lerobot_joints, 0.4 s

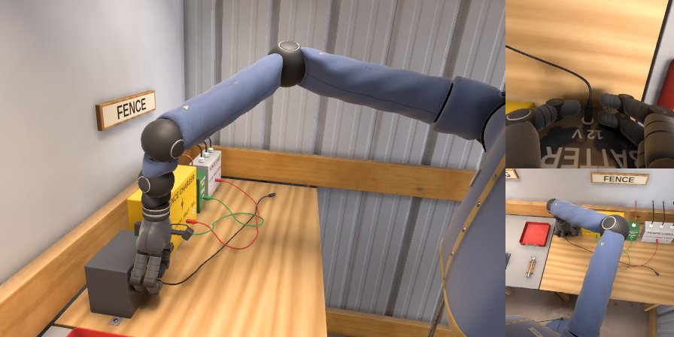R joints 101 0 -114 83 -65 12 66, 778 196 48, 3 4 -100, -31 95 3, 27, tips 0 -26 159, 15 24 160, -15 24 160. Torso joints 694. Base. Camera 307 709 595, 39 -86 -34, -90 -43 5
{"j1.pos": 101.4, "j2.pos": -0.2, "j3.pos": -113.9, "j4.pos": 83.3, "j5.pos": -64.9, "j6.pos": 12.4, "j7.pos": 66.3, "grip.pos": 18, "thumb_x.pos": 0.0, "thumb_y.pos": -25.8, "thumb_z.pos": 158.6, "index_x.pos": 15.2, "index_y.pos": 24.1, "index_z.pos": 160.0, "middle_x.pos": -15.2, "middle_y.pos": 24.1, "middle_z.pos": 160.1, "t1.pos": 694.2, "forward.pos": 0.0, "left.pos": 0.0, "turn_left.pos": 0.0}

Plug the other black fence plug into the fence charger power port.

{"j1.pos": 101.5, "j2.pos": 0.0, "j3.pos": -113.8, "j4.pos": 83.9, "j5.pos": -64.9, "j6.pos": 12.2, "j7.pos": 66.5, "grip.pos": 17, "thumb_x.pos": 0.0, "thumb_y.pos": -24.9, "thumb_z.pos": 158.7, "index_x.pos": 15.2, "index_y.pos": 23.3, "index_z.pos": 159.8, "middle_x.pos": -15.2, "middle_y.pos": 24.7, "middle_z.pos": 160.0, "t1.pos": 694.1, "forward.pos": 0.2, "left.pos": 0.1, "turn_left.pos": 0.0}
